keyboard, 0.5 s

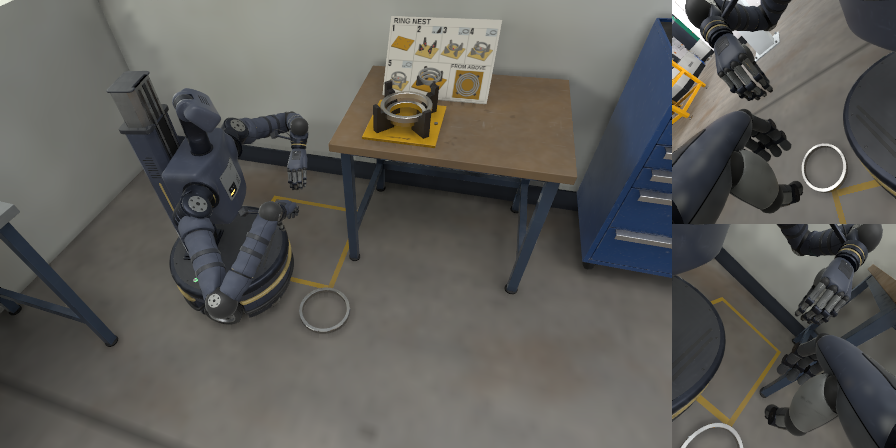R -276 1076 1057, 2 99 14, 13 -14 98, 39, tips 15 20 125, 21 74 126, 4 74 125, -13 75 121, -27 76 109. L -248 1076 1272, -2 99 -14, 13 14 98, 39, tips 15 -19 124, 21 -74 126, 4 -74 126, -12 -74 121, -28 -76 110. Base. Camera 1624, -6 72 69, 100 8 0

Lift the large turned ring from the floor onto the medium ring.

R> f38 L> f38 x1
